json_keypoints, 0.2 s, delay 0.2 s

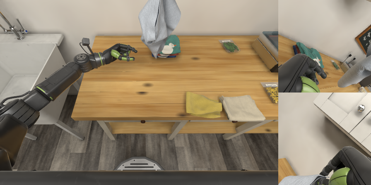R 565 -68 1294, 45 22 -87, 74 46 50, 0, tips 15 38 125, 16 53 126, 6 45 63, -10 43 56, -22 42 51. L 584 27 1021, -21 -97 -10, -98 22 0, 21, tips 15 -22 124, 15 -72 125, 7 -43 74, -10 -40 66, -22 -39 60. Base. Head 0 56. Camera 107 0 1426, 55 0 -83, 0 -100 0
{"right": {"points": [511.3, -93.9, 1397.7, 557.9, -72.2, 1288.8, 572.7, -63.1, 1298.8], "thumb": [14.9, 38.2, 125.1], "index": [16.3, 53.0, 126.0], "middle": [6.5, 44.9, 62.7], "ring": [-9.8, 43.2, 55.8], "little": [-21.9, 41.7, 50.8]}, "left": {"points": [610.1, 143.2, 1033.6, 564.4, 31.1, 1021.2, 604.5, 22.2, 1021.2], "thumb": [14.9, -21.6, 124.4], "index": [14.9, -72.1, 125.1], "middle": [6.6, -43.3, 73.9], "ring": [-10.0, -40.3, 66.3], "little": [-21.5, -39.2, 59.8]}, "base": [0.0, 0.0, 0.000], "head": [-0.001, 0.977]}

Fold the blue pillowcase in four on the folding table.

{"right": {"points": [511.3, -93.9, 1397.8, 557.9, -72.2, 1288.9, 572.7, -63.0, 1298.9], "thumb": [17.0, 58.5, 117.4], "index": [20.6, 31.3, 117.0], "middle": [6.5, 44.9, 62.6], "ring": [-9.9, 43.4, 55.6], "little": [-21.5, 41.4, 51.1]}, "left": {"points": [608.1, 103.9, 1027.9, 568.3, -10.8, 1018.3, 608.6, -17.4, 1018.0], "thumb": [14.8, -21.6, 124.1], "index": [14.8, -71.7, 125.1], "middle": [6.6, -43.4, 74.1], "ring": [-10.0, -40.7, 66.1], "little": [-21.3, -39.2, 59.9]}, "head": [0.000, 0.977]}
